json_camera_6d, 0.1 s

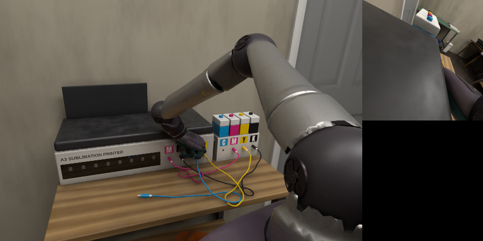R 44 144 918, -3 87 50, 100 -1 8, 0, tips 14 37 105, 19 57 108, 6 45 63, -10 43 55, -22 42 51. Base. Camera 1296, 2 -94 -35
{"arm": {"position": [0.044, 0.144, 0.918], "rotation": [-0.074, -0.501, 0.862, 0.997, -0.007, 0.081], "gripper": 0.000, "thumb": [0.014, 0.037, 0.105], "index": [0.019, 0.057, 0.108], "middle": [0.006, 0.045, 0.063], "ring": [-0.010, 0.043, 0.055], "little": [-0.022, 0.042, 0.051]}, "base": [0.000, 0.000, 0.000]}

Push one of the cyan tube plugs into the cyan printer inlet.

{"arm": {"position": [0.040, 0.140, 0.922], "rotation": [-0.078, -0.502, 0.861, 0.996, -0.009, 0.085], "gripper": 0.000, "thumb": [0.020, 0.052, 0.096], "index": [0.022, 0.040, 0.098], "middle": [0.006, 0.044, 0.064], "ring": [-0.011, 0.044, 0.055], "little": [-0.021, 0.041, 0.051]}, "base": [0.000, 0.000, 0.000]}
